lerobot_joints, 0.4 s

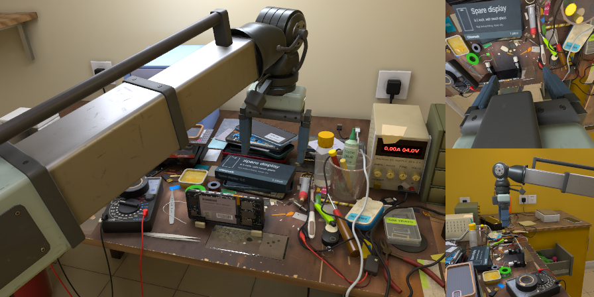R joints -66 99 138 138 2 -100 -22, 351 699 158, -5 0 -100, 100 -2 -5, 94. Camera 464 88 512, -29 83 -49, 95 29 -6
{"j1.pos": -66.0, "j2.pos": 99.4, "j3.pos": 137.6, "j4.pos": 137.6, "j5.pos": 2.5, "j6.pos": -100.4, "j7.pos": -22.2, "grip.pos": 100}

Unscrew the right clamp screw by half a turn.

{"done": true}
